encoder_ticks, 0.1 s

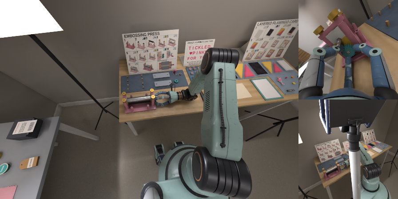R joints 18 62 106 72 90 -18, 380 105 47, 1 100 -6, 38 -6 -92, 28, tips 0 -21 145, 19 11 146, -20 12 146. Torso joints 267. Base. Camera 37 201 694, 47 -7 -88, -14 -99 0
2257,2749,3249,2871,3077,1838,28,0,-21,145,19,11,146,-20,12,146,267,0,0,2048

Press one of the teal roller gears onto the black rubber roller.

2256,2748,3250,2871,3076,1838,29,0,-23,145,21,12,146,-21,13,146,267,0,0,2048
